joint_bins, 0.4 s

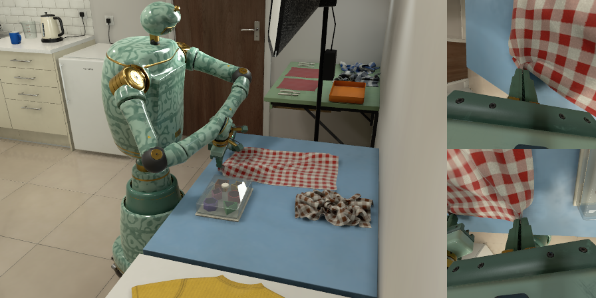R joints 45 36 -53 114 105 -115 99, 380 -112 832, -15 29 -95, 0 -96 -29, 2. L joints 84 6 -113 99 118 -131 145, 379 101 806, 11 57 -82, 0 -82 -57, 1. Torso joints 301. Base. Camera 888 -1595 1638, -28 86 -43, 95 30 -2

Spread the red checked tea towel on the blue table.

135 126 116 131 122 119 144 6 119 149 145 144 104 143 114 0 128 128 128 128
